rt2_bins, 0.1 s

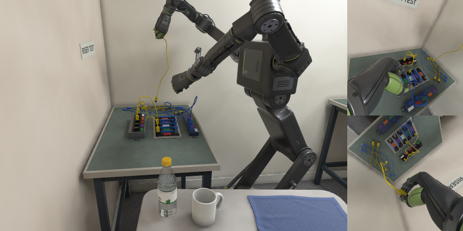R 483 -426 515, 28 -81 -51, 27 58 -77, 7, tips 15 36 125, 23 59 125, 6 58 126, -10 43 56, -22 42 51. L 451 -33 281, -29 -69 -67, -94 33 6, 15, tips 15 -26 124, 15 -68 125, 7 -43 74, -10 -40 66, -22 -39 60. Base. Camera 757 1036 553, -23 -91 -35, -97 24 -1

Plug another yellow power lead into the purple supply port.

0 127 130 129 128 126 130 255 128 128 128 128 128 128 128 128 128 128 128 128 128 128 128 128 128 128 128 128 128 215 128 128 128 128 128 128 128 128 128 128 128 128 128 128 128 129 127 127
